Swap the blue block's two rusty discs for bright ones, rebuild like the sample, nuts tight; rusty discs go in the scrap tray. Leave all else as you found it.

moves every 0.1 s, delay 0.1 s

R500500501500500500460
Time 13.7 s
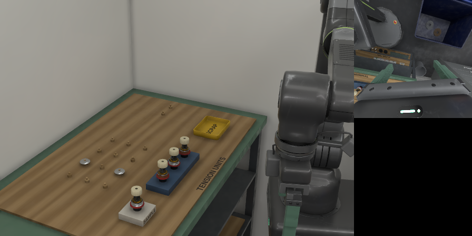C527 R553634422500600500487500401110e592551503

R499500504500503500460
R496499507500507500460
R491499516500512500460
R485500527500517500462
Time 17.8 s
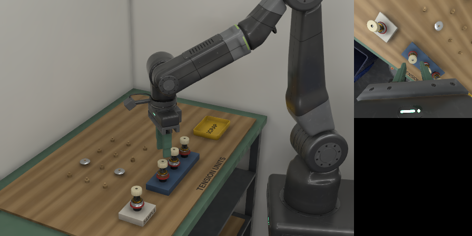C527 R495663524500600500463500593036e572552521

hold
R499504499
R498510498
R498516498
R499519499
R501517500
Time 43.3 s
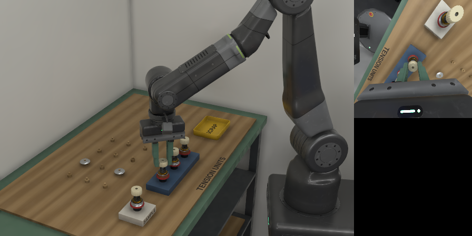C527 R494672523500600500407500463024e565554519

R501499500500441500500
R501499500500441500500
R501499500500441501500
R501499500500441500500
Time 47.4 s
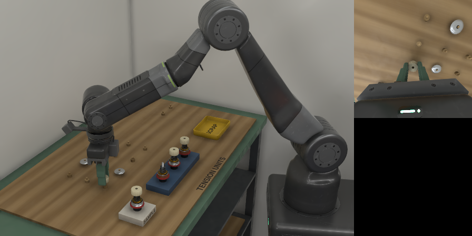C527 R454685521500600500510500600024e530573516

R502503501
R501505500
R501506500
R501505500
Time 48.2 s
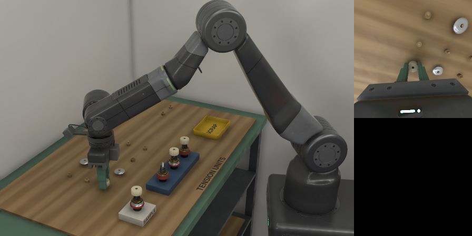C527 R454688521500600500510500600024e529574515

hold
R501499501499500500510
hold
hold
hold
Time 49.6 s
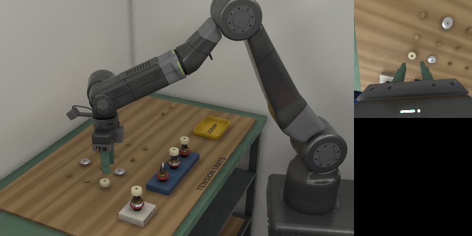C527 R460673522500600499510501600038e540566517

R547494502
R547499502500498500500
R546499502
R542499502500499499500
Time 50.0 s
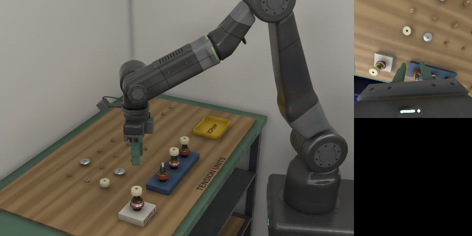C527 R480668523499600499508501600038e557557519

R534500501500499499500
R520502501
R508504501
R501503500
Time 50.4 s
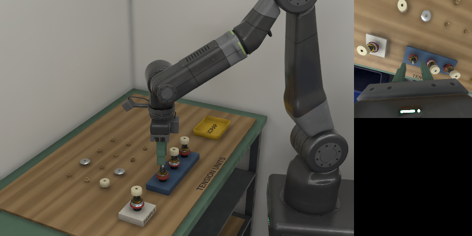C527 R494669523499600499507501600038e568553520

R500501500
hold
hold
R501504500
R501510500
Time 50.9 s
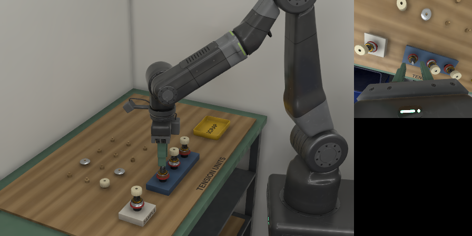C527 R494670523500600499507501600038e567553520

R500516500
R500520500
R501518500
R501512500
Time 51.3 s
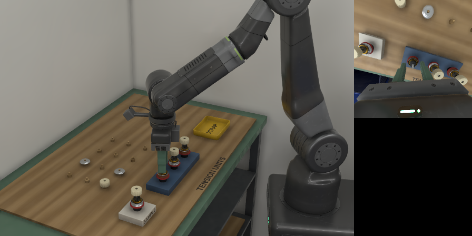C527 R494676523500600499507501600038e563555519

R501506500
hold
hold
R500500500500500500483
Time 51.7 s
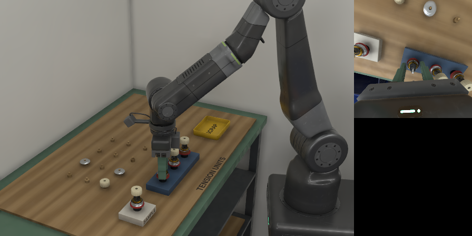C527 R495680523500600499507501600038e560556518

hold
hold
R501499501
hold
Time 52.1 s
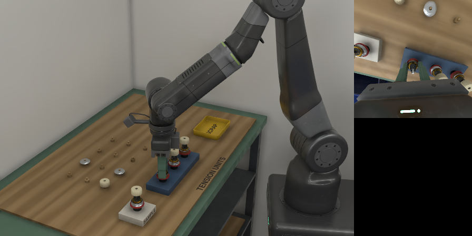C527 R494680523500600500507500600027e560556518

hold
R501499500500500500492
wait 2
R501496500
R501490500
R501480500
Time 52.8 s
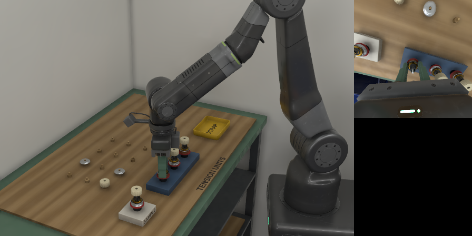C527 R494679523500600500507500600027e560556519

R501473500
R500475501
R498482504500501500500
R493491511500503500500
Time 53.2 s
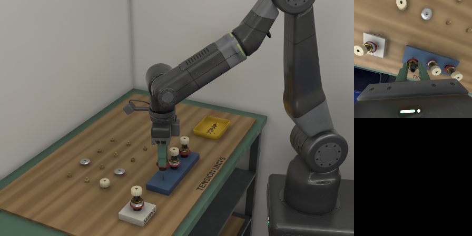C527 R494670523500600500507500600027e567554520

R487496519500506500500
R480499528500508500500
R476501534501509500500
R474503536501509500500
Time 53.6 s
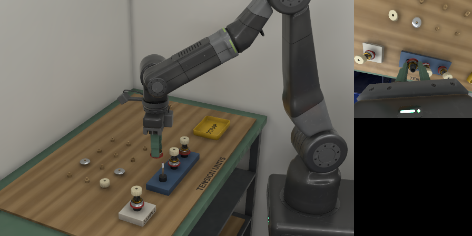C527 R487667533500600499517501599027e560556523

R474506536500509501500
R475516536500509501500
R476526534501508500500
R481532526501506500500
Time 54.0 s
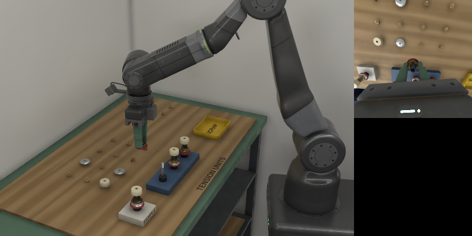C527 R477671547500600499528501596027e551560527

R488532517500504501500
R495523508
R499513502
hold
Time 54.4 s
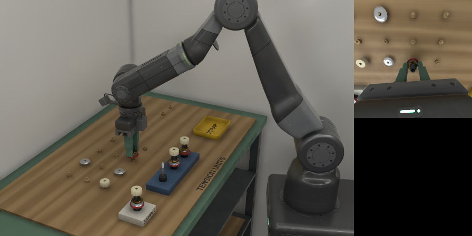C527 R471684555500600499535501594027e539567532

R501501500
hold
hold
R501501500
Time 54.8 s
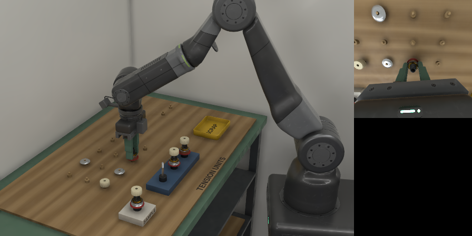C527 R471685555500600500534501594027e538567532

R501502500
R500505500
R500506500
R501506500
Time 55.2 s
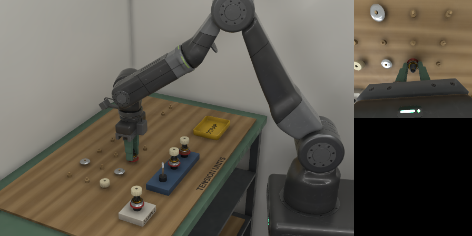C527 R471687555500600500534500594027e537568532

hold
hold
R501502500
R501498500
R501497500
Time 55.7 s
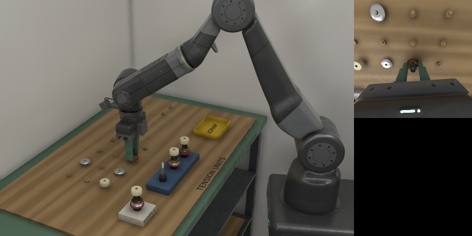C527 R471687555500600500534501594027e537568532

hold
hold
hold
hold
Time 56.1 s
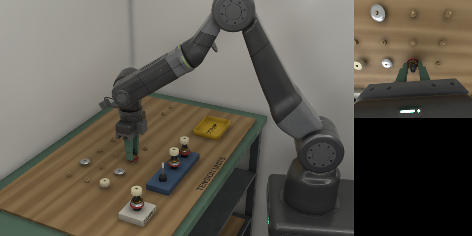C527 R471686555500600500534501594027e538568532

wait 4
R501500499
R501502499
R501504500
R500504500
R500505500
hold
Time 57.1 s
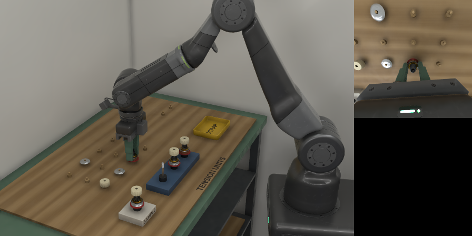C527 R471687555499600500534500594027e537568532

hold
R501501500
R501497500
R501496500
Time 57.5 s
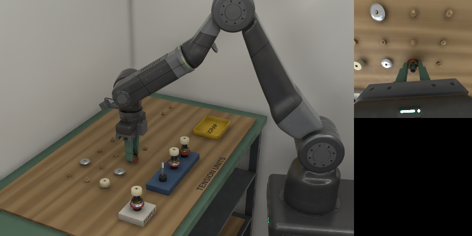C527 R471687555500600500534500594027e537568532

hold
hold
hold
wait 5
R500501500
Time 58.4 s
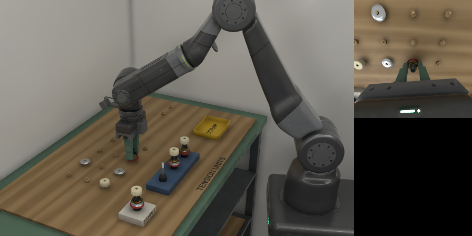C527 R471686555500600500534500594027e538567532

R500502500
R501504500
R501505500
R501505500
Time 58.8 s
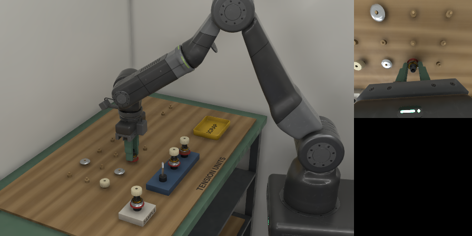C527 R471687555499600500534501594027e537568532

hold
R501506499
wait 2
R501501500
R501497500
R501496500
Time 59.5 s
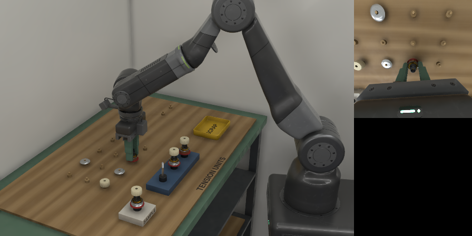C527 R471687555500600500534500594027e537568532

hold
hold
hold
hold
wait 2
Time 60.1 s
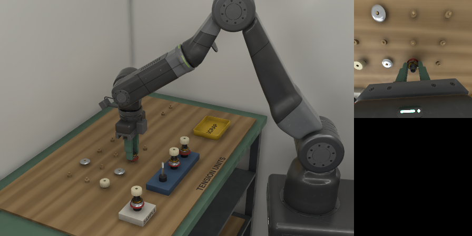C527 R471686555500600500534500594027e538567532

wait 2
R501501499
R501503499
R501504500
R501504500
R501505500
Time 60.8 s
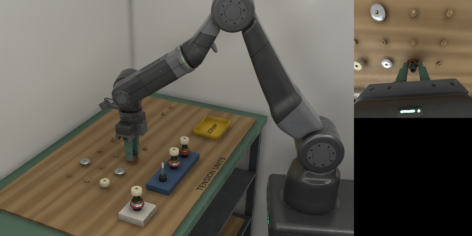C527 R471687555500600500534500594027e537568532

R501506500
hold
hold
R501501500
R501497500
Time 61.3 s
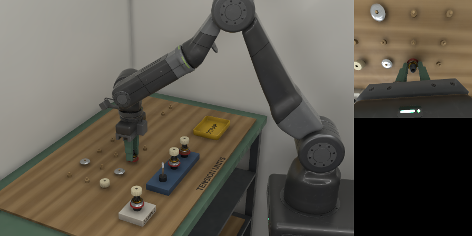C527 R471687555499600500534500594027e537568532

R501496500
hold
hold
hold
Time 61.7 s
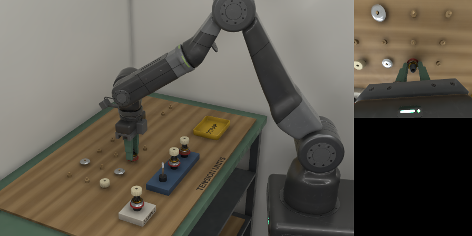C527 R471686555500600500534500594027e538567532

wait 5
R501495500
R501488499
R503475497500499500500
R507464492500498500500
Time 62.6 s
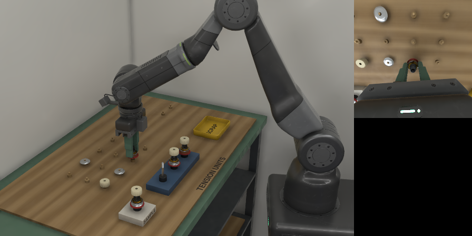C527 R471682555500600500534500594027e539566532

R515461481500496500500
R523467470500493500500
R528480463500491499500
R530492460500491499500
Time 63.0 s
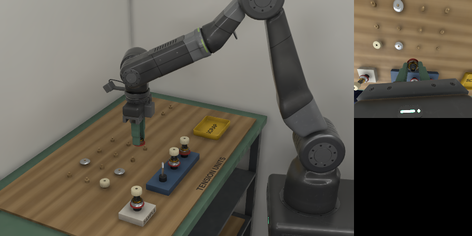C527 R480667543500600500525500597027e556557526

R530498459500490500500
R529499461500489500500
R525499468499491500500
R518500477499493500500
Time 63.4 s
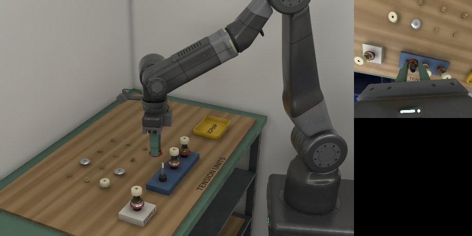C527 R491666528500600501511499599027e565554521

R510502487
R504504495
hold
R500501501500499500500
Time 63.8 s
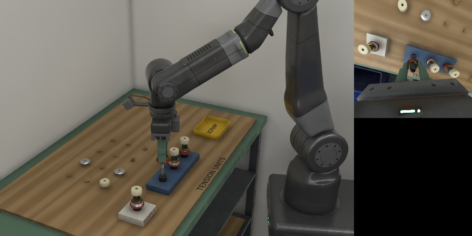C527 R494668523500600500507500600027e568553520

hold
R501500500500500500500
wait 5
R500500500
R500502500
R500503500
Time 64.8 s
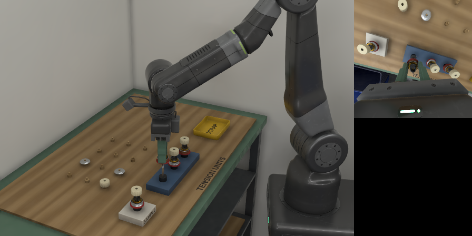C527 R494668523500600500506500600027e568553520

R501503501
R501504501
R501504500
R501504500
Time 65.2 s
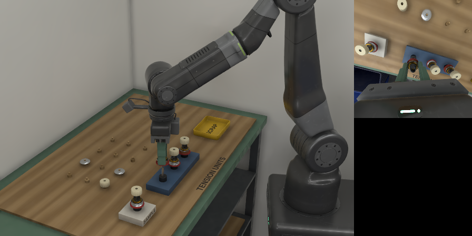C527 R494670523500600500506500600027e567554520

R501504500
hold
hold
hold
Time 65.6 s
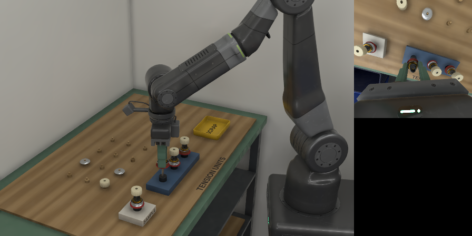C527 R494671523500600500506500600027e566554519

R501502500
R501506500
R500512500
R500515501
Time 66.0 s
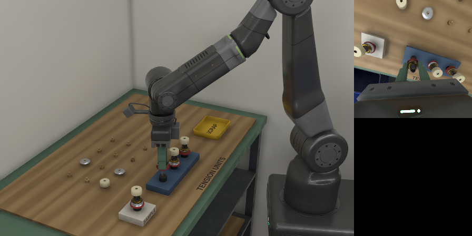C527 R494674523500600500506500600028e564555519

R500516501
R501512500
R501507500
hold
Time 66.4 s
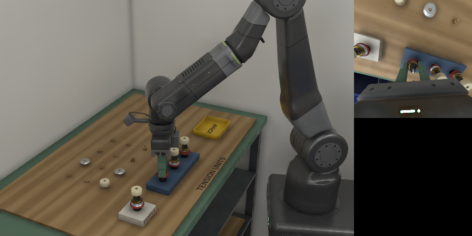C527 R494679523500600500506500600027e560556518

R501500500
hold
hold
hold
R500500500500500500510
R500500500500500500508
hold
R501499500
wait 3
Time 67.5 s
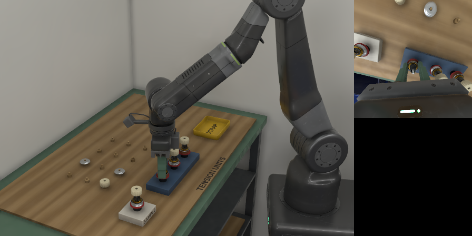C527 R494680523500600500506500600027e560556518

hold
hold
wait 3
R501498500
hold
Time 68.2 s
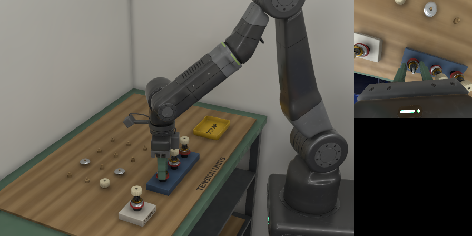C527 R494680523500600500506500600035e560556518

R501498500
hold
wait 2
R501499501500500500485
hold
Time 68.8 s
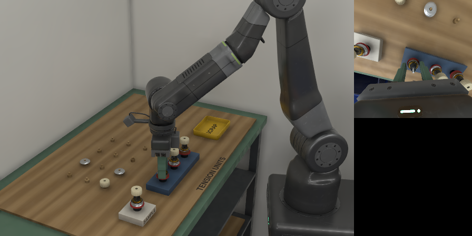C527 R494679523500600500506500600035e560556518

hold
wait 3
R500500500500500500492
hold
hold
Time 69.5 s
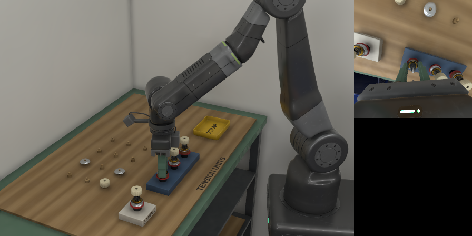C527 R494679523500600500506500600027e560556518

R501497500
R501495500
R501493500
R501492500
hold
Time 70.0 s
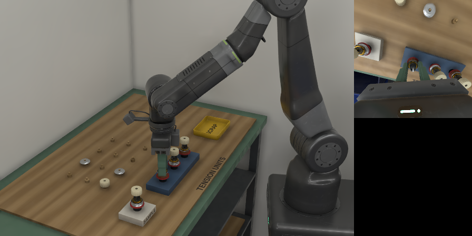C527 R494678523500600500506500600027e562555519

R501498500
hold
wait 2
R500495501
R500489501
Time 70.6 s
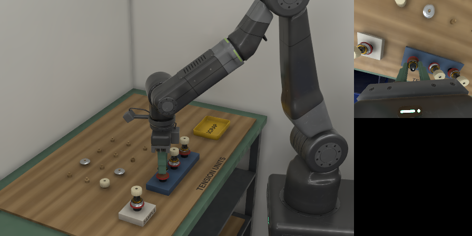C527 R494675523500600500506500600027e563555519

R501480500
R500475501
R497482506500502500500
R492492513500504500500
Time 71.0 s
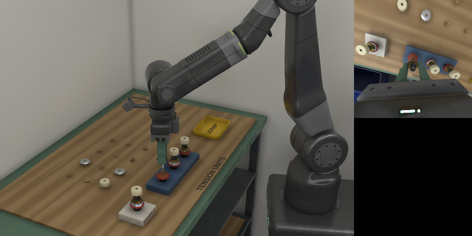C527 R494668523500600500506500600027e567553520

R483497523500507500500
R477499532500509500500
R474501537500510500500
R473504539500510501500
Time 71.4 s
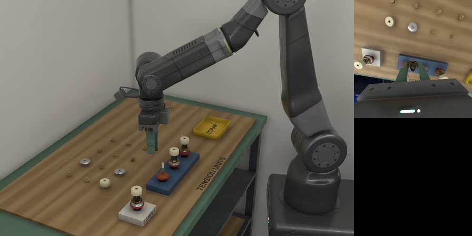C527 R486667535500600499518500598027e562555522

R473514539501509501500
R474525537501508500500
R479532529500507500500
R486534521500505501500
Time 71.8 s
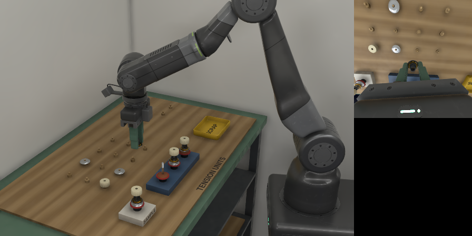C527 R474675551501600500531500595027e548561528

R493526511
R498515503
hold
R501501499
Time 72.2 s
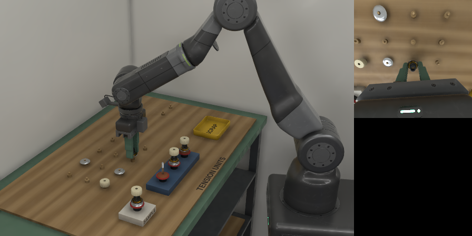C527 R471685555500600500534500594027e539567532

hold
hold
R501500500
R501502500
R501505500
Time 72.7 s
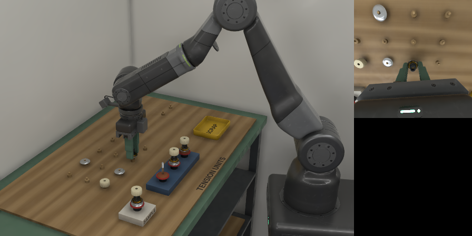C527 R471685555500600500534500594027e538567532

R501506500
R501505500
hold
hold
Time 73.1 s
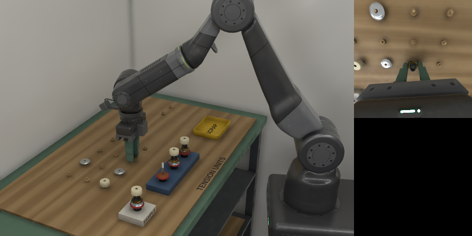C527 R471687555500600500534500594027e537568532

hold
R501500499500501500510
hold
hold
R501499500
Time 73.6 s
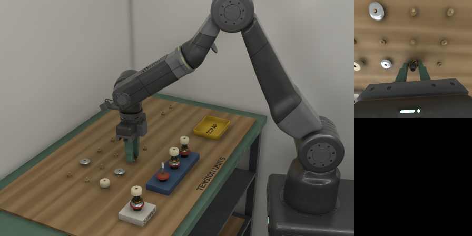C527 R471688555500600500535500594037e537568532

hold
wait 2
R501492500
R501483500
R502471498500499500500
